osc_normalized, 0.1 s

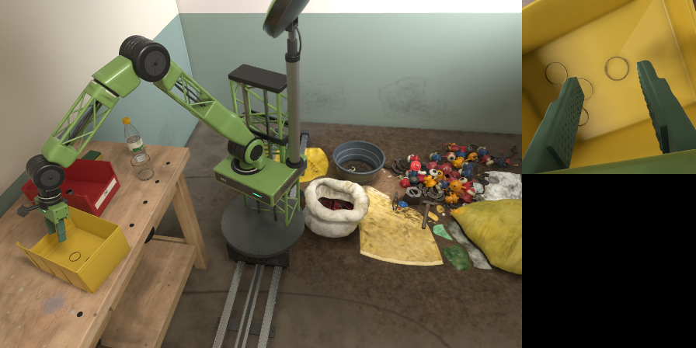R 908 -126 1012, 31 0 -95, 0 -100 0, 50. Base. Camera 1101 928 1948, -57 -47 -68, -58 81 -8

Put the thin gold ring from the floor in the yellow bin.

[-0.003, 0.002, 0.128, 0.000, -0.001, 0.010, 0.03, 0.000, 0.000, 0.000]
